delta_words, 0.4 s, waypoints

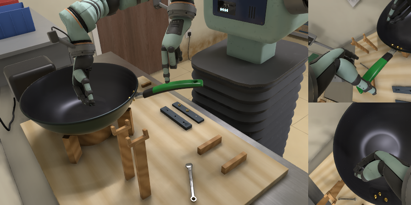R -185 359 563, 41 46 -78, -44 86 28, 0, tips 10 37 103, 18 44 104, 3 48 104. L 27 302 595, 6 99 8, 37 -10 93, 61, tips 13 11 103, 13 -89 104, 5 -36 63. Base. Camera 1397, -4 56 83, 100 7 0

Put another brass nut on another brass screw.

R right 10 down 3 away 10 tipnear 1 ccw 9 tipleft 1 open 10t502491502i500507501m501503501 L left 15 down 7 away 7 tipnear 5 cw 9 close 25t500483491i500519489m500500500 B501500501
